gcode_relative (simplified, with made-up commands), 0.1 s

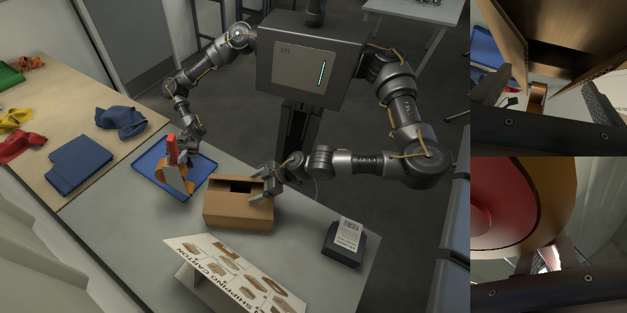R 611 -250 329, 81 35 47, -35 93 -9, 22. L 513 -13 176, 25 -66 -71, 93 36 0, 95. Base. Camera 949 170 941, -55 -31 -78, -45 89 -4

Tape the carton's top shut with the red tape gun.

T1 G91 G1 X-2.1 Y5.9 Z-10.6 A0.0 B0.0 C0.0 S0.0
T2 G91 G1 X0.3 Y0.9 Z-11.0 A0.0 B0.0 C0.0 S70.3
